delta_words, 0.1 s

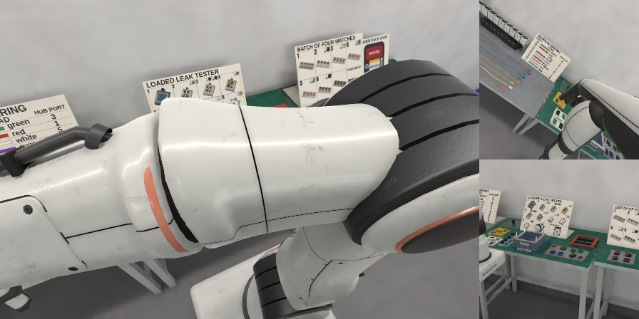R -371 418 139, 0 100 0, -42 0 91, 136, tips 21 -15 175, 30 148 177, 6 149 178, -18 150 173, -40 147 146. Base. Head -25 50. Camera 795, 0 77 64, 100 0 0

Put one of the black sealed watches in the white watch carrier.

R near 1t500500500 B511496494
